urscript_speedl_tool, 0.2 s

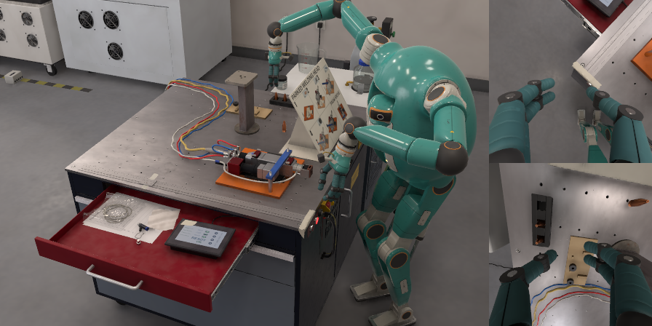R 107 1050 2338, 0 100 -3, -22 -3 -97, 40, tips 0 -30 145, 12 28 146, -12 28 147. L 229 1058 1483, -36 93 -11, -27 1 96, 47, tips 0 33 146, 12 -32 146, -12 -31 146. Base. Camera 2002, -2 54 84, 100 3 0

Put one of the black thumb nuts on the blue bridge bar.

speedl(in_tool([-0.175, -0.056, 0.092, 0.02, -0.02, -0.54]), a=5) # right
rq_move(173) # right
set_thumb([0.000, 0.000, 0.000]) # right
set_index([0.000, 0.000, 0.000]) # right
set_middle([0.000, 0.000, 0.000]) # right
speedl(in_tool([0.000, 0.000, 0.000, 0.00, 0.00, 0.00]), a=5) # left
rq_move(159) # left
set_thumb([0.000, 0.000, 0.000]) # left
set_index([0.000, 0.000, 0.000]) # left
set_middle([0.000, 0.000, 0.000]) # left
set_base([0.000, 0.000, 0.00])
